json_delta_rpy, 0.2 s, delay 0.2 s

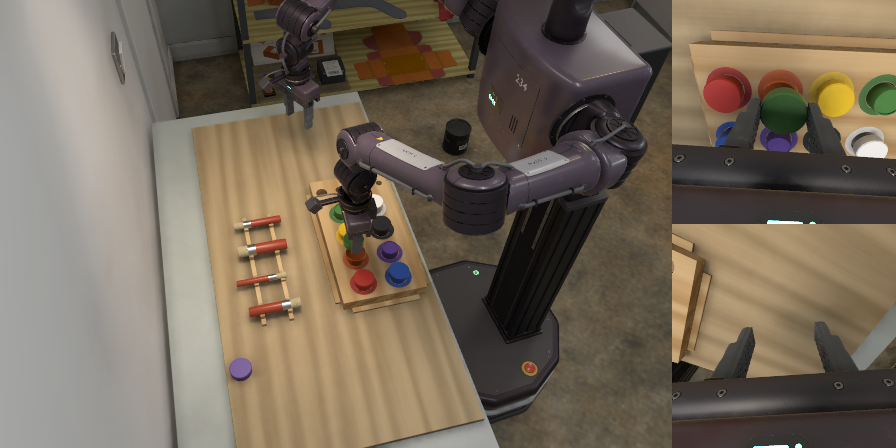R 476 -347 144, 0 1 -100, 43 -90 -1, 60. L 462 33 110, -1 0 -100, -12 -99 0, 44. Base. Camera 758 803 1204, -20 -59 -78, -95 31 0

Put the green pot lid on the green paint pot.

{"left": {"position": {"x": -5.2, "y": -41.1, "z": -4.6}, "rotation": {"roll": 0.0, "pitch": 0.1, "yaw": 0.9}, "grip": 0.32}}
